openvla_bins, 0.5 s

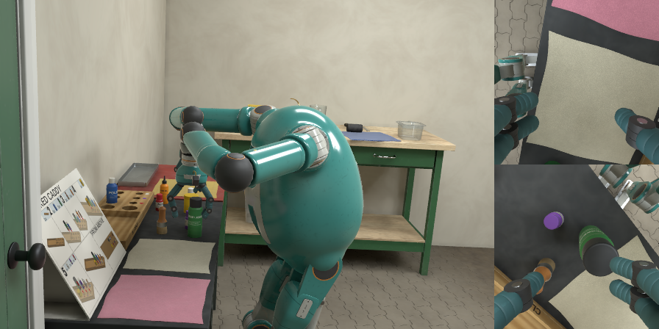R -195 71 1870, -6 97 22, 79 18 -59, 59, tips 0 -39 146, 12 38 147, -12 38 147. L -168 142 1625, -6 97 22, -98 -1 -22, 69, tips 0 44 145, 12 -42 146, -12 -42 146. Base. Camera 1461, 5 -97 -22

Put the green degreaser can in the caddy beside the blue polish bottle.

142 139 120 129 125 128 121 128 128 128 128 128 128 128 128 128 128 128 128 128 128 128 141 128 128 128 128 128 128 128 128 128 128 128 128
